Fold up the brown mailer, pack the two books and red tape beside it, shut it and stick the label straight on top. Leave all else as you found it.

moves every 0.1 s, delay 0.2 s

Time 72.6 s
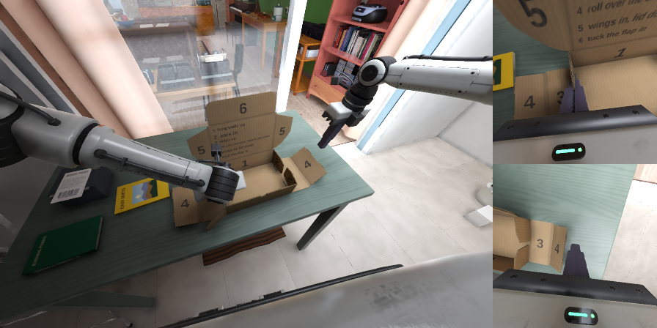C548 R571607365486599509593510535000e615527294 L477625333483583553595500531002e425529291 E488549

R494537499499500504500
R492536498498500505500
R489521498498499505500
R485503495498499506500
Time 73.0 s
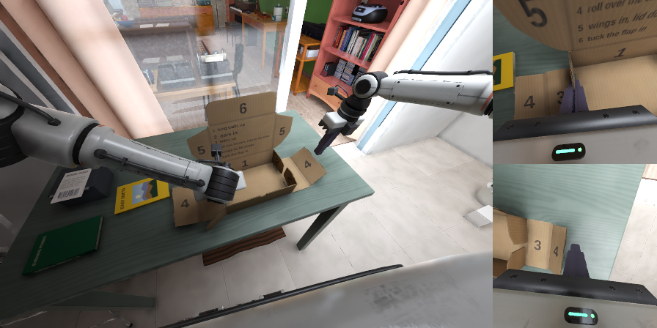C548 R569617365483598508593513535000e615530295 L477625333483583553595500531002e425529291 E488549

R480489494498499506500
R477484493498499506500e500493499
R474486491498499506500
R475492491
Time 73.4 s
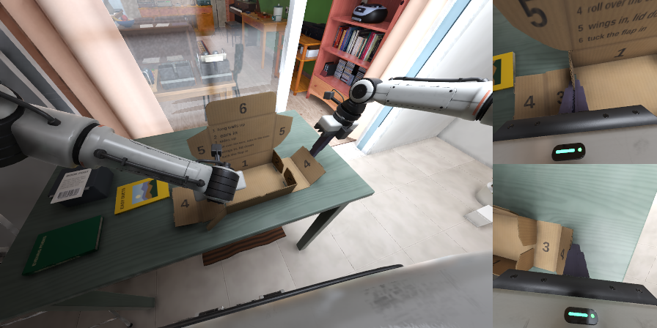C548 R561616362473596505590524536000e614532295 L477625333483583553595500531002e425529291 E488549

R476498492499500502500
R476504492
R478509493
R486515496
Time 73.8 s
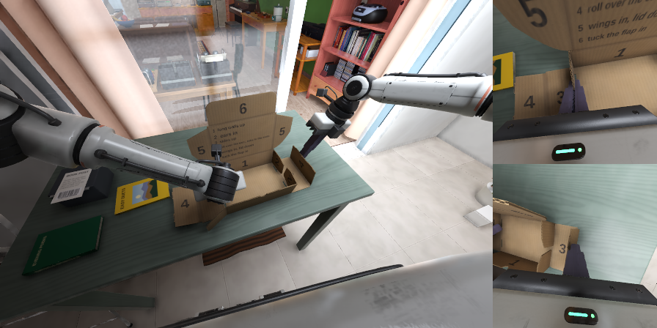C548 R552613359470595504589527536000e614531296 L477625333483583553595500531002e425529291 E488549

R496520500
R503522502
R506521502500500498500
R513518504502501492500e495498504
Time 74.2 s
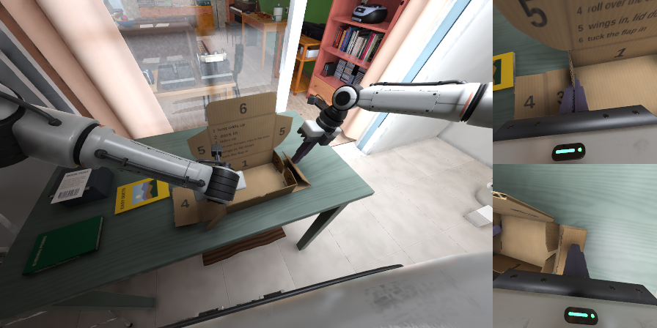C548 R547620357469595504589528536000e611533298 L477625333483583553595500531002e425529291 E488549

R520515508505502486500e493492505
R523513509506503482500e491490506
R522513508506503482500e490495507
R511507506504501489500e494501505
